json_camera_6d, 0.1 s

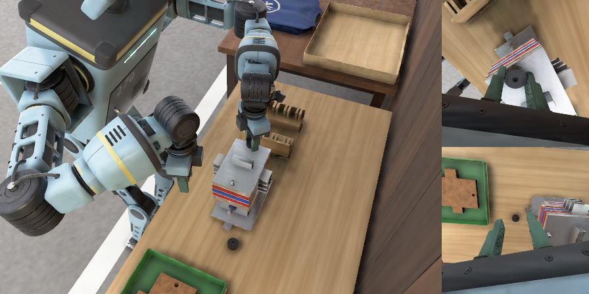R -83 79 893, 1 65 76, 12 -76 64, 37. L 89 -13 1075, 2 64 76, 34 71 -61, 31. Base. Camera 1005, -2 -64 -77
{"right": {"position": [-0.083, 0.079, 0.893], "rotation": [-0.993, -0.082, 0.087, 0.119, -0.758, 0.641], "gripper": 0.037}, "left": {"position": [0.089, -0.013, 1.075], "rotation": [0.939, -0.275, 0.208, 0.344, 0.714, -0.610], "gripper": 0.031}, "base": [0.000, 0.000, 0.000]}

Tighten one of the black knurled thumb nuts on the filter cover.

{"right": {"position": [-0.083, 0.079, 0.893], "rotation": [-0.993, -0.082, 0.087, 0.119, -0.758, 0.641], "gripper": 0.037}, "left": {"position": [0.089, -0.013, 1.075], "rotation": [0.989, 0.094, -0.116, -0.147, 0.759, -0.634], "gripper": 0.022}, "base": [0.000, 0.000, 0.000]}
